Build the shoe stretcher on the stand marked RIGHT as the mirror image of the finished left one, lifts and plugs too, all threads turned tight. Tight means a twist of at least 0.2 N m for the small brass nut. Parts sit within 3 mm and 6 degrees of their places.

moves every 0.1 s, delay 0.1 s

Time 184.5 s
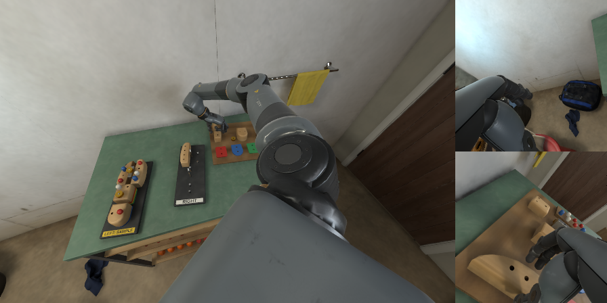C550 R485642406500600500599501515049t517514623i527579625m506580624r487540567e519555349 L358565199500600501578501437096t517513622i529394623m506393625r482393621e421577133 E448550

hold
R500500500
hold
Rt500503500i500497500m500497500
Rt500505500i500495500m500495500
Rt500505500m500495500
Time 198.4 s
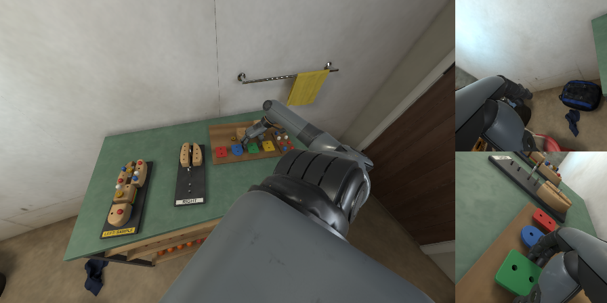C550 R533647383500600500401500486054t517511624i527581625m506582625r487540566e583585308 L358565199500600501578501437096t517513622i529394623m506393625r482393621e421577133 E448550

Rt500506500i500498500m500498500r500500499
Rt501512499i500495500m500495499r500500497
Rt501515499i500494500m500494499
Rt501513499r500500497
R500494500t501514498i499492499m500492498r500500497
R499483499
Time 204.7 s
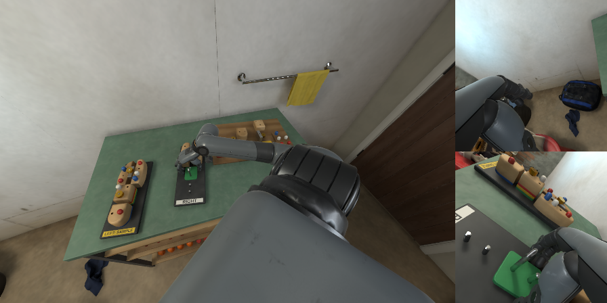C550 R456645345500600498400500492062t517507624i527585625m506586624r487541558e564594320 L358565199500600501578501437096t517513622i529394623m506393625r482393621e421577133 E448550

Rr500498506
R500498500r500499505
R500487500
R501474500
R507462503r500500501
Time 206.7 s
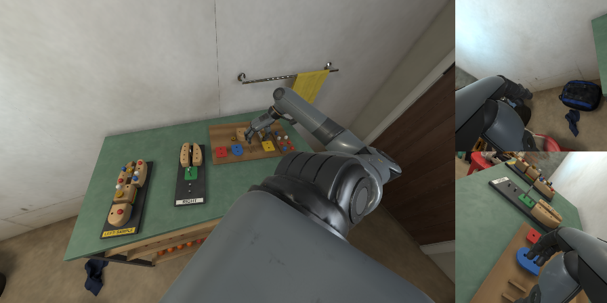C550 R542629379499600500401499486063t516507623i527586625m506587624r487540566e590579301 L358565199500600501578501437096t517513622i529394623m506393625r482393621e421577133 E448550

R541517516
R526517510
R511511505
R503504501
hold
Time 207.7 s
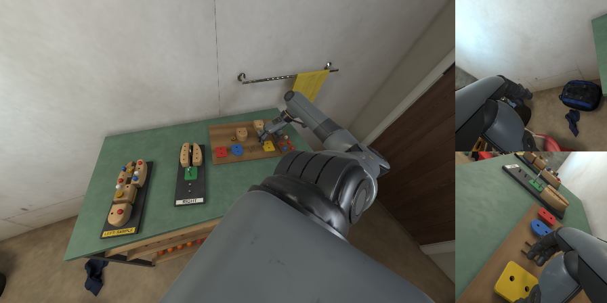C550 R555641384500600500401500485063t516507623i527586625m506587624r487540566e588580305 L358565199500600501578501437096t517513622i529394623m506393625r482393621e421577133 E448550

R500516500
R500511500
R500506500
hold
hold
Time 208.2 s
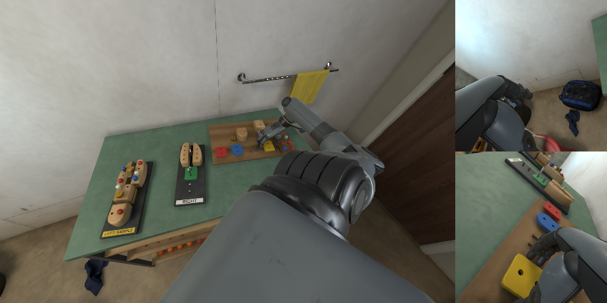C550 R555647384500600500401500485063t516507623i527586625m506587624r487540566e586582305 L358565199500600501578501437096t517513622i529394623m506393625r482393621e421577133 E448550

hold
Rt500505500i499495500m500495500
hold
Rt500505500i499495500m500495500
Rt500504500i500495500m500495500
Rt500499500i500499500m500495500
Rt500503500i500499500m500499500
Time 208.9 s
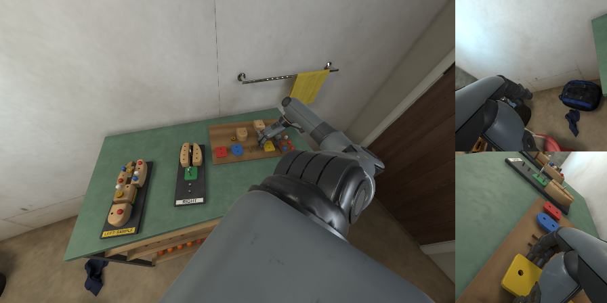C550 R555647384500600500401500485053t516511624i527581625m506581625r487540566e586582305 L358565199500600501578501437096t517513622i529394623m506393625r482393621e421577133 E448550

Rt501509500i500497500m500498500r500501498
Rt501515499i500494500m500497499r500500497
R500495499m500495499
R499485499t501514498i499492499m500493498r500500497
R491474496r500500497
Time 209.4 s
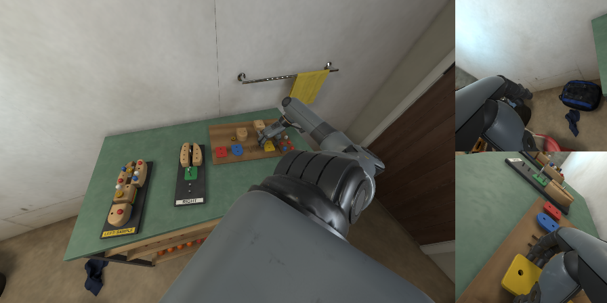C550 R555645383500600500401500485052t517513624i527581625m506581625r487540564e587581305 L358565199500600501578501437096t517513622i529394623m506393625r482393621e421577133 E448550

R478466490500501500500r500500497
R463466484r500500497
R452471479
R447479477500501500500m500494499r500501497e504498494
R444484476e502498498
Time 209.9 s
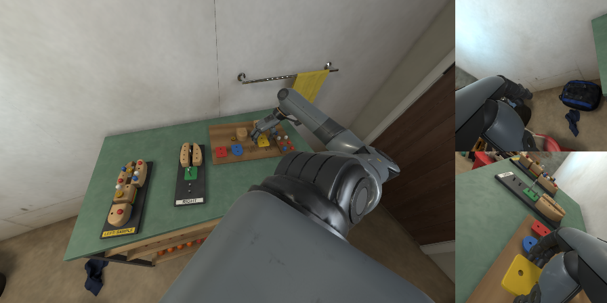C550 R537629376500600500401501486051t517512623i527580625m506580624r487540559e591579300 L358565199500600501578501437096t517513622i529394623m506393625r482393621e421577133 E448550

R443488475e499500502
R442490474500501501500r500501499e496502506
R442492475e494502510
R442494475500501501500e491502514
R442496474e488502518
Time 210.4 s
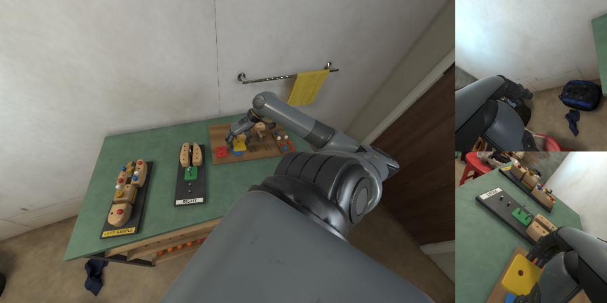C550 R506623363501600500401501488051t517512623i527580625m506580624r487542557e589579305 L358565199500600501578501437096t517513622i529394623m506393625r482393621e421577133 E448550

R442497475500501501500e485502522
R442499475
R442500475500501501500
R443502475
R445505476500501501500
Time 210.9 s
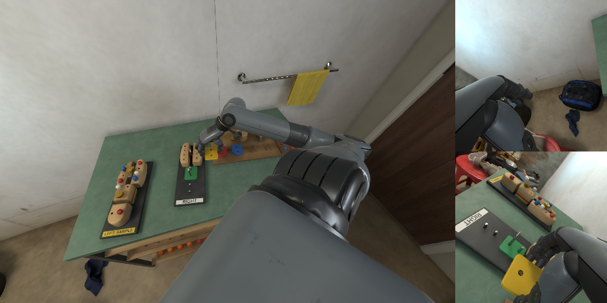C550 R475622350501600499401501489051t517512623i527580625m506580624r487542557e577580319 L358565199500600501578501437096t517513622i529394623m506393625r482393621e421577133 E448550

R453508480
R466510486
R481509492
R493505497
hold
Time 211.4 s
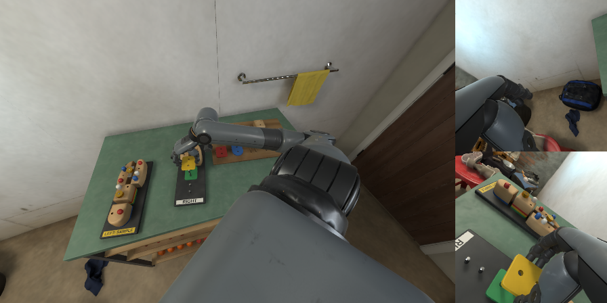C550 R457626342501600499401500490051t517512623i527580625m506580624r487542557e567585325 L358565199500600501578501437096t517513622i529394623m506393625r482393621e421577133 E448550

hold
hold
hold
hold
R499502501
R499505501
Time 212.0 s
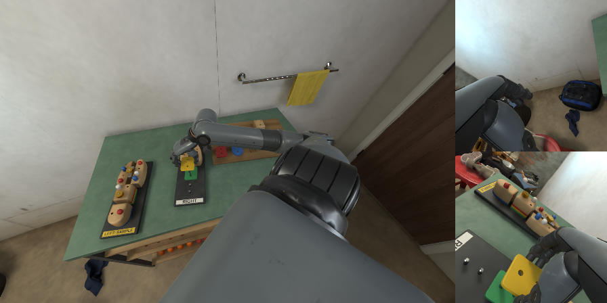C550 R457627342500600499401500490051t517512623i527580625m506580624r487542557e567585325 L358565199500600501578501437096t517513622i529394623m506393625r482393621e421577133 E448550

R499506501
R500506500
R500505500
R500505500
R500506500
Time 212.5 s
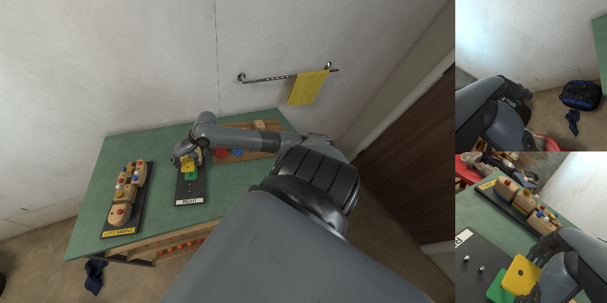C550 R456630342500600499400500490051t517512623i527580625m506580624r487542557e566586324 L358565199500600501578501437096t517513622i529394623m506393625r482393621e421577133 E448550

R500506500
R500506500
R500506500
R500505500
R500505500
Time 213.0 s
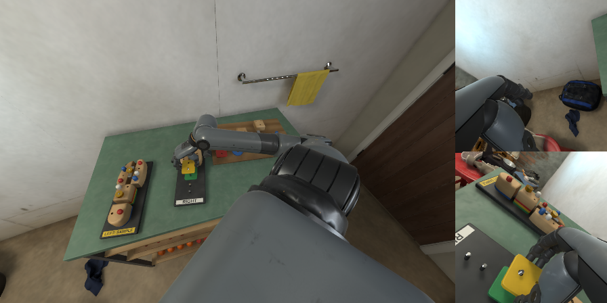C550 R456633342500600499401500490051t517512623i527580625m506580624r487542557e566587324 L358565199500600501578501437096t517513622i529394623m506393625r482393621e421577133 E448550

hold
hold
hold
R501508500
R501516500
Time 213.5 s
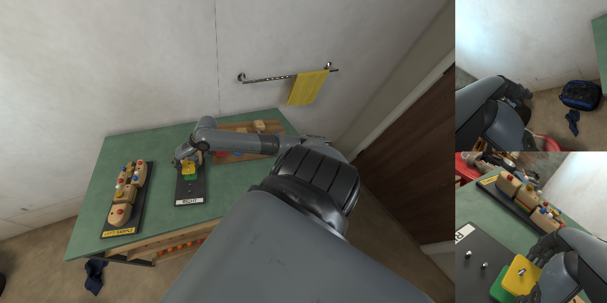C550 R456635342500600499400500490051t517512623i527580625m506580624r487542557e566588323 L358565199500600501578501437096t517513622i529394623m506393625r482393621e421577133 E448550

R500520500
R500519500
R500515500
R500511500
hold
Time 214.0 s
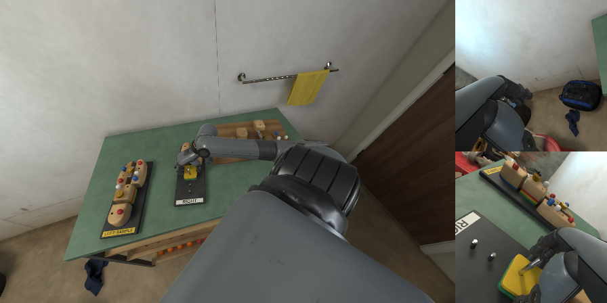C550 R456644342500600499400500490051t517512623i527580625m506580624r487542557e565591321 L358565199500600501578501437096t517513622i529394623m506393625r482393621e421577133 E448550

hold
R500500500
hold
Rt501511500i500495500m500495500r500501500
Rt500504500i500498500m500498500
Rt500499500i500501500m500501500r500499500
Rt500499500i500501500r500499500
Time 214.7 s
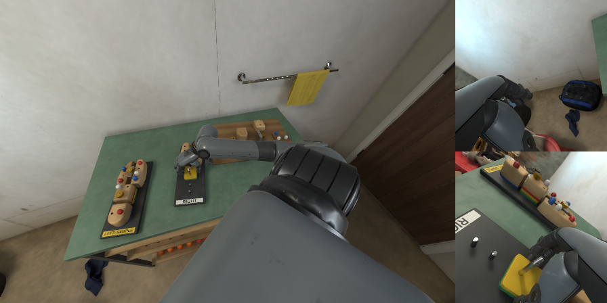C550 R456644342500600499400500490055t516510624i527582625m506582624r487542557e565591321 L358565199500600501578501437096t517513622i529394623m506393625r482393621e421577133 E448550

Rt500498500i500502500m500502500
Rt500498500i500502500m500503500
Rt500496500i500505500m500504500r500500502
Rt500497500r500499505
Rm500502500r500499505
Rr500499506
R500498500t501500500m500501500r500500505
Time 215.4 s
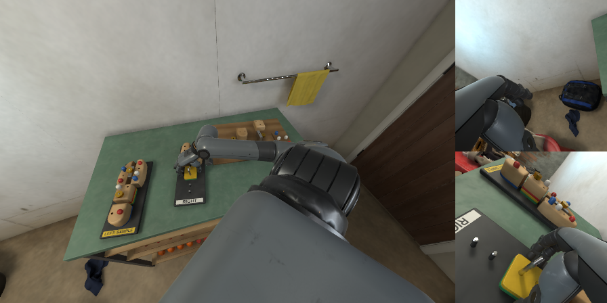C550 R456644342500600499400500490063t516507624i527586625m506586624r487540562e565591321 L358565199500600501578501437096t517513622i529394623m506393625r482393621e421577133 E448550

R500487500r500500504
R501475501
R506465506
R514462513
R528473526e518481499
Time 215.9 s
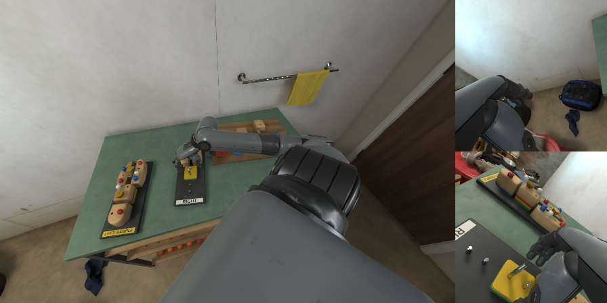C550 R459631345500600500400500490063t517507624i527586625m506586624r487540566e569585324 L358565199500600501578501437096t517513622i529394623m506393625r482393621e421577133 E448550

R540489537500499500500e522485492
R546499543500498500500
R546504544500497500500
R544508542
R540511538500499500500
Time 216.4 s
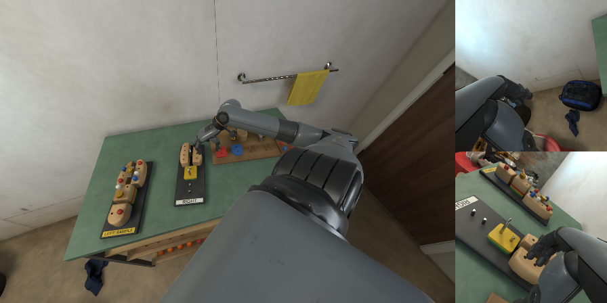C550 R482630366499600500401499487063t517507624i527586625m506586624r487540566e578579319 L358565199500600501578501437096t517513622i529394623m506393625r482393621e421577133 E448550

R530515527500499500500
R518516517
R509511508
hold
hold
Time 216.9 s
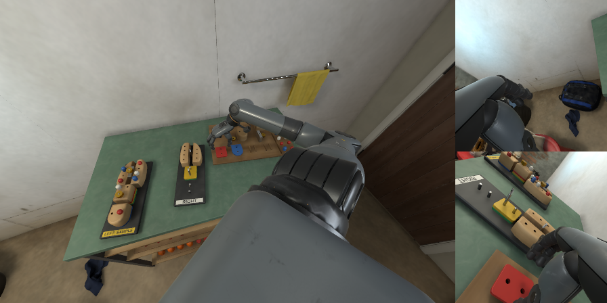C550 R492636374498600500401498486063t517507624i527586625m506586624r487540566e578580318 L358565199500600501578501437096t517513622i529394623m506393625r482393621e421577133 E448550

hold
R500508500500499499500
R499516500
R499520500
R500520500
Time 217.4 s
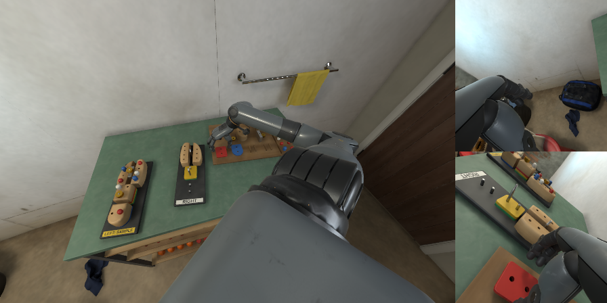C550 R491641374499600500401499485063t517507624i527586625m506586624r487540566e577582318 L358565199500600501578501437096t517513622i529394623m506393625r482393621e421577133 E448550

R500516500
R500511499
R500506500
R500502500
hold
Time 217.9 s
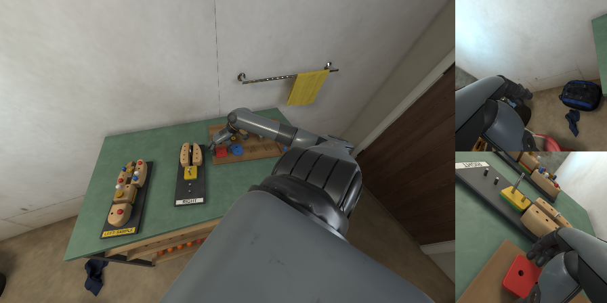C550 R491646374499600500401499485063t517507624i527586625m506586624r487540566e576584318 L358565199500600501578501437096t517513622i529394623m506393625r482393621e421577133 E448550

hold
Rt500505500i500495500m500495500
hold
Rt500505500i500495500m500495500
Rt500504500i500495500m500495500
Rt500499500i500495500m500495500
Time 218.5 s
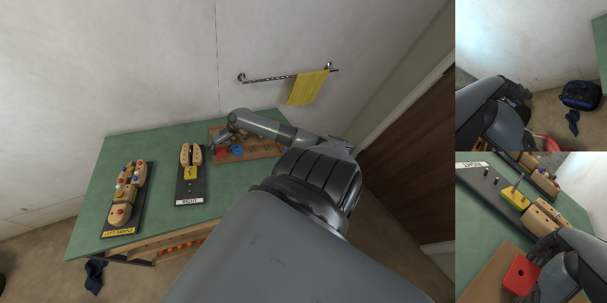C550 R491646374499600500401499485054t517511624i527581625m506581625r487540566e576584318 L358565199500600501578501437096t517513622i529394623m506393625r482393621e421577133 E448550

Rt500502500i500499500m500499500
Rt500508500i500499500m500499500r500500499
Rt501515499i500497500m500497499r500500497
R500494500t501515499i500495500m500495499
R500485499i499492499m500493498r500500497
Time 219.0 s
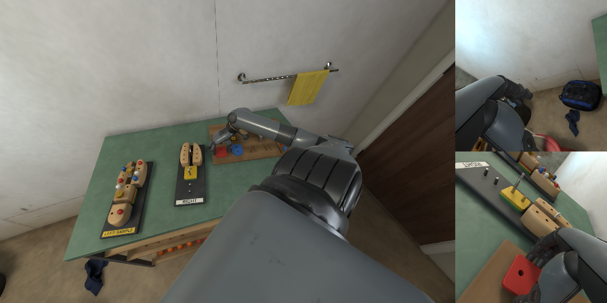C550 R491645374499600500401499485052t517513624i527581625m506581625r487540564e576583318 L358565199500600501578501437096t517513622i529394623m506393625r482393621e421577133 E448550

R495472495m500492498r500500497
R488461489499501499500
R478459479499502499500t501514498m500493499r500500497
R468464470
R461473463500502500500r500501497
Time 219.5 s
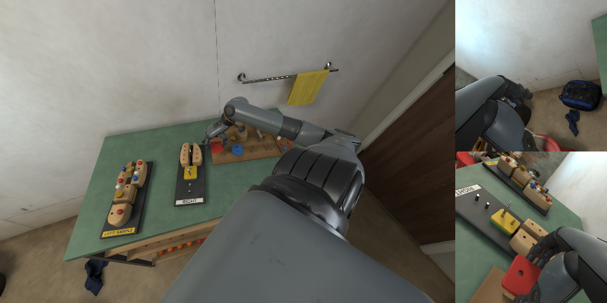C550 R482627366500600499401500487051t517512624i527580625m506580624r487541560e578578320 L358565199500600501578501437096t517513622i529394623m506393625r482393621e421577133 E448550

R456482459
R456492458500502501500
R457499460r500501498
R464506466499501501500
R475511476
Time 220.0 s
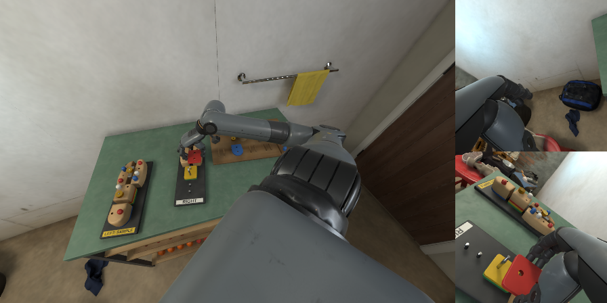C550 R460624345501600499401501490051t517512623i527580625m506580624r487542557e569581326 L358565199500600501578501437096t517513622i529394623m506393625r482393621e421577133 E448550

R487511487
R495506495
hold
hold
hold
R500501500
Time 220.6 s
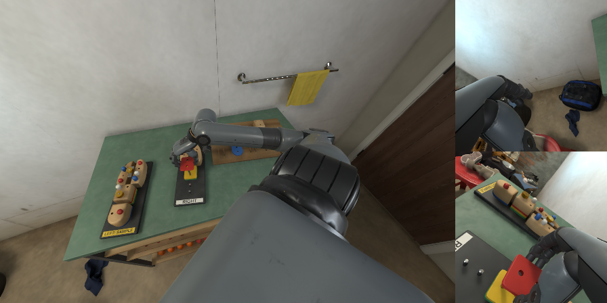C550 R456627342500600499401500490051t517512623i527580625m506580624r486542556e567583326 L358565199500600501578501437096t517513622i529394623m506393625r482393621e421577133 E448550

R501503501
R501505501
R501506500
R500506500
R500505500
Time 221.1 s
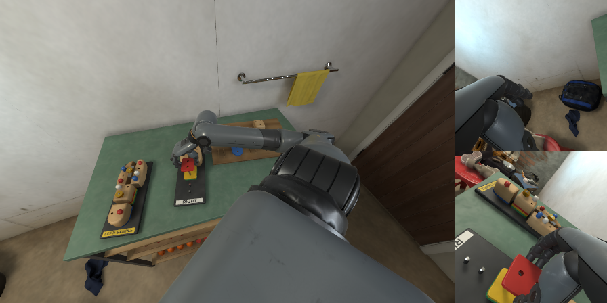C550 R457629342500600499401500490051t517512623i527580625m506580624r486542556e567584325 L358565199500600501578501437096t517513622i529394623m506393625r482393621e421577133 E448550

R500505500
R501506500
R500506500
R500505500
R500505500
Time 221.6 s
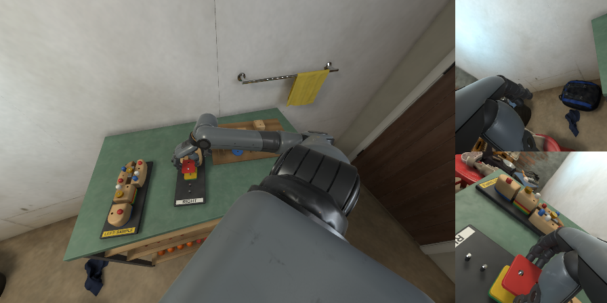C550 R456632342500600499401500490051t517512623i527580625m506580624r486542556e567585325 L358565199500600501578501437096t517513622i529394623m506393625r482393621e421577133 E448550

R500506500
R500504500
R500502500
hold
hold
